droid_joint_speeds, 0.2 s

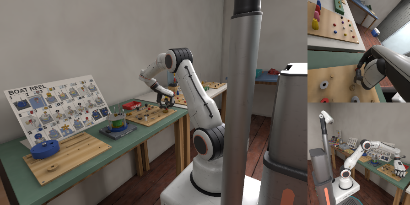R joints 23 31 80 -66 98 84, 562 -358 7, 0 0 -100, -61 -79 0, 0, tips 25 53 155, 27 78 157, 9 61 97, -14 57 87, -30 57 78. Torso joints 365. Base. Camera -160 533 426, 66 -69 -30, -74 -67 -8

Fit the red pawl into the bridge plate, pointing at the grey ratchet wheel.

[-0.01, -0.03, -0.06, -0.04, 0.10, -0.09, 1.00, 0.000, 0.000, 0.000, 0.000, 0.000, 0.000, 0.000, 0.001, -0.011, 0.000, 0.004, -0.011, 0.000, 0.000, -0.010, 0.000, 0.000, 0.000, 0.00]
